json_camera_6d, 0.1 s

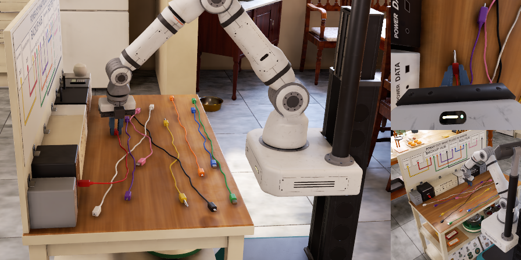R -263 2 1837, -12 80 58, 94 -10 33, 14. Base. Camera 1471, 3 -93 -37
{"arm": {"position": [-0.263, 0.002, 1.837], "rotation": [-0.323, -0.586, 0.743, 0.938, -0.096, 0.332], "gripper": 0.014}, "base": [0.000, 0.000, 0.000]}

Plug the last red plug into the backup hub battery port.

{"arm": {"position": [-0.261, -0.010, 1.821], "rotation": [-0.376, -0.586, 0.718, 0.915, -0.115, 0.386], "gripper": 0.000}, "base": [0.000, 0.000, 0.000]}
